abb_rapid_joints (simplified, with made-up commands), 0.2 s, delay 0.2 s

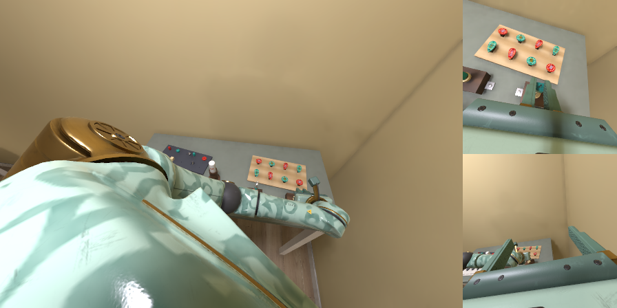R joints -18 33 37 141 -102 63 -49, 355 -280 444, 75 66 -7, 66 -75 1, 110. L joints 31 -3 -60 74 17 -118 -47, 476 58 109, 57 46 -68, 63 -78 0, 15. Torso joints 531. Base. Head 45 50. Camera 74 54 685, 45 46 -77, 71 -70 0
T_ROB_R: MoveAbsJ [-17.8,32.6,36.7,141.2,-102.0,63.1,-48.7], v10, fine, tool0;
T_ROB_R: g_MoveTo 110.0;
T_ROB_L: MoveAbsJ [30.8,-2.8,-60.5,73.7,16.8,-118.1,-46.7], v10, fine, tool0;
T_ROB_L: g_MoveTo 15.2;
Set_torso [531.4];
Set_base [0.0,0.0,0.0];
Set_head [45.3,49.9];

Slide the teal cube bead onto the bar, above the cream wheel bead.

T_ROB_R: MoveAbsJ [-17.8,32.6,36.8,141.3,-102.0,63.1,-48.6], v10, fine, tool0;
T_ROB_L: MoveAbsJ [32.4,-3.2,-66.1,64.7,16.1,-109.4,-44.0], v200, fine, tool0;
T_ROB_L: g_MoveTo 0.4;
Set_base [-0.1,0.2,0.0];
Set_head [45.2,49.9];
